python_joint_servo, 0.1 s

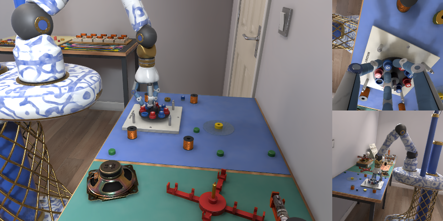R joints -61 45 -40 128 63 30 -23, 374 151 53, 0 -1 -100, 99 -11 0, 29, tips 0 -22 146, 19 11 147, -19 11 146. Torso joints 580. Base. Camera 547 -768 471, -10 90 -44, 99 11 1
arm.servo_j([-1.063, 0.793, -0.691, 2.236, 1.106, 0.521, -0.406])
arm.gripper.move(0.029)
arm.move_thumb(0.000, -0.022, 0.146)
arm.move_index(0.019, 0.011, 0.147)
arm.move_middle(-0.019, 0.011, 0.146)
torso.move(0.580)
base.move(0.000, 0.000, 0.000)

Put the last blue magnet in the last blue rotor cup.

arm.servo_j([-1.119, 0.762, -0.756, 2.219, 1.023, 0.575, -0.319])
arm.move_index(0.020, 0.011, 0.147)
arm.move_middle(-0.020, 0.011, 0.146)
